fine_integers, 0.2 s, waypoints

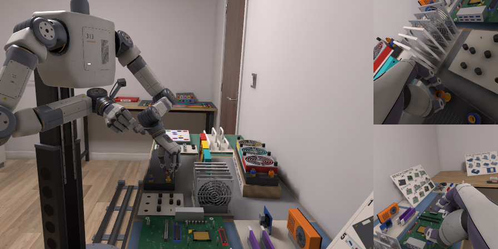R 440 -185 1082, 78 17 -60, 44 -84 33, 19, tips 15 23 124, 15 70 125, 7 43 74, -10 40 66, -22 39 60. L 441 12 880, 0 -1 -100, -100 8 0, 11, tips 16 -32 124, 24 -58 126, 7 -59 125, -10 -43 56, -22 -42 51. Base. Camera 888 -906 1299, -37 90 -22, 92 39 3
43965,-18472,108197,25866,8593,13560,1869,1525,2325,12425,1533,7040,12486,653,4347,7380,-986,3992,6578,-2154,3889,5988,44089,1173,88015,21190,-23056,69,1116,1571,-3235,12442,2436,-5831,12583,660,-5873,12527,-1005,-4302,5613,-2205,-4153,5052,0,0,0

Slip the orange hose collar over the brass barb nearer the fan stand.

43970,-18465,108159,25868,8596,13552,1860,1538,2316,12427,1528,7007,12485,646,4395,7375,-988,3994,6594,-2131,3890,5991,44183,1115,86976,21053,-22938,196,0,1726,-4340,12137,2287,-5173,12362,634,-5407,12336,-1015,-4321,5613,-2173,-4156,5040,1,-6,0
